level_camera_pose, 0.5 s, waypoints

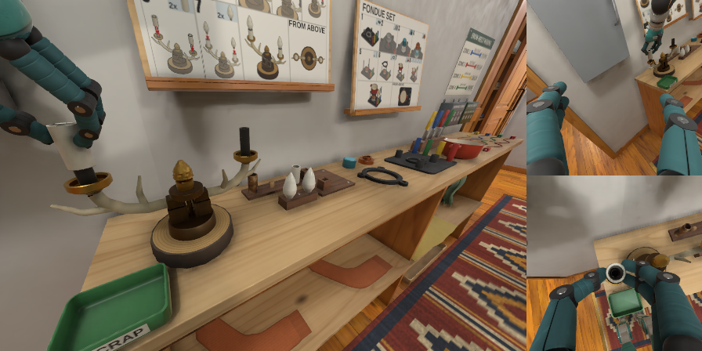R -228 37 201, -13 85 51, 96 -2 28, 18, tips 0 -17 145, 12 18 146, -12 18 146. L -416 -84 -256, -6 20 98, 91 41 -3, 126, tips 0 75 145, 12 -74 147, -12 -74 147. Base. Head -29 25. Camera 1071, 0 42 91, 100 0 0
R443509300487585551596498528018t500500500i500500500m500500500 L396479186494520598591541497126t500500500i500500500m500500500 B500500500 E500500

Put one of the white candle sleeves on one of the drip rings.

R443516300486585551596498528003t500508497i500494498m500493498
